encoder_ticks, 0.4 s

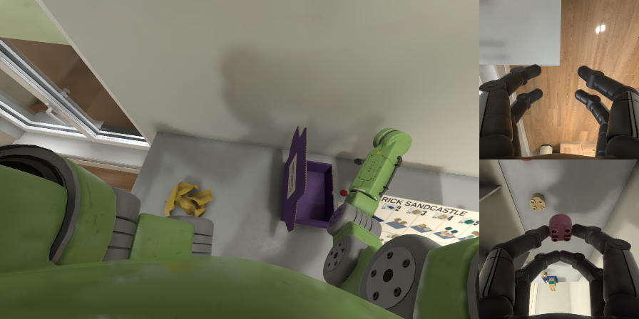R joints 26 11 22 67 126 107 118, 497 -494 135, 2 -39 -92, 100 1 1, 24, tips 18 -18 146, 18 23 147, -18 5 141, -18 -5 141. L joints 98 -31 58 90 108 161 10, 37 505 221, 0 0 -100, -100 0 0, 46, tips 18 31 147, 18 -31 147, -18 -31 147, -18 31 147. Torso joints 836. Base. Camera 94 11 882, 45 8 -89, 17 -98 0
2343,2168,2294,2813,3484,3263,3394,24,18,-18,146,18,23,147,-18,5,141,-18,-5,141,3165,1697,2708,3074,3282,3880,2164,46,18,31,147,18,-31,147,-18,-31,147,-18,31,147,836,0,0,2048

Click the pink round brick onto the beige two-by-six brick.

2347,2171,2291,2810,3488,3259,3393,10,18,14,130,18,-24,120,-18,-22,123,-18,23,123,3166,1689,2712,3080,3281,3881,2162,46,18,30,146,18,-31,147,-18,-31,147,-18,31,147,836,-2,-30,2048
